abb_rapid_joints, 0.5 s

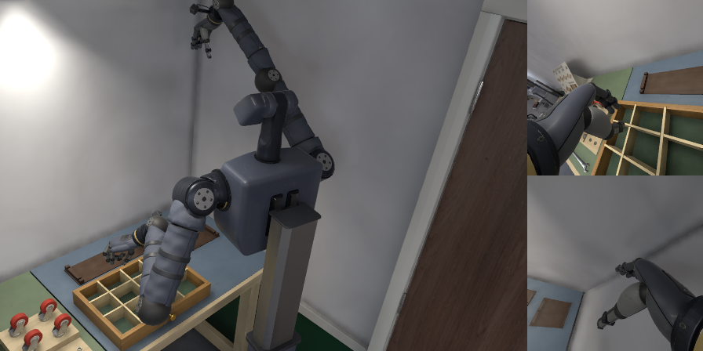R joints 134 -7 -97 9 -81 96 -164, 629 -84 815, 0 0 -100, 100 0 0, 96, tips 15 -12 123, 21 106 124, 4 106 125, -13 107 122, -28 104 102. L joints -22 30 -9 134 -22 -93 74, 347 355 184, 10 14 -99, -59 -79 -17, 23, tips 15 -28 124, 21 -67 125, 4 -65 125, -9 -33 67, -20 -33 62. Torso joints 925. Base. Camera -917 795 1301, 68 -55 -49, -57 -81 12
T_ROB_R: MoveAbsJ [134.3,-7.0,-97.3,8.9,-80.8,95.9,-164.1], vmax, fine, tool0;
T_ROB_R: g_MoveTo 96.0;
T_ROB_R: Set_thumb [15.0,-12.1,123.0];
T_ROB_R: Set_index [21.1,105.7,124.2];
T_ROB_R: Set_middle [4.0,106.3,125.3];
T_ROB_R: Set_ring [-12.5,106.7,121.6];
T_ROB_R: Set_little [-28.1,104.4,102.2];
T_ROB_L: MoveAbsJ [-22.4,30.1,-9.0,134.4,-21.9,-92.8,73.6], vmax, fine, tool0;
T_ROB_L: g_MoveTo 23.3;
T_ROB_L: Set_thumb [15.1,-27.7,124.3];
T_ROB_L: Set_index [21.5,-67.1,125.0];
T_ROB_L: Set_middle [3.8,-64.9,124.8];
T_ROB_L: Set_ring [-8.8,-32.7,67.0];
T_ROB_L: Set_little [-19.6,-33.2,62.2];
Set_torso [925.1];
Set_base [0.0,0.0,0.0];

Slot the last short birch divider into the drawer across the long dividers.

T_ROB_R: MoveAbsJ [134.4,-6.5,-97.2,10.1,-80.8,95.9,-163.5], vmax, fine, tool0;
T_ROB_R: Set_thumb [14.9,-12.0,123.1];
T_ROB_L: MoveAbsJ [-22.6,30.5,-8.4,134.7,-21.1,-92.6,73.2], vmax, fine, tool0;
T_ROB_L: g_MoveTo 23.4;
T_ROB_L: Set_thumb [15.0,-27.2,123.8];
T_ROB_L: Set_middle [3.8,-65.0,124.8];
T_ROB_L: Set_ring [-8.9,-32.7,67.1];
T_ROB_L: Set_little [-19.1,-33.3,62.1];
